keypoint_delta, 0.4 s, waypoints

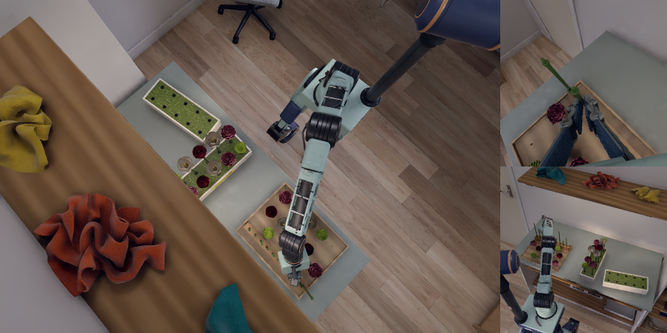R 170 1098 -232, 14 82 -56, -97 1 -23, 7. Base. Camera 1260, 0 98 18, 100 0 0

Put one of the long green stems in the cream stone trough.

R504429512492500498504500501 B500500500
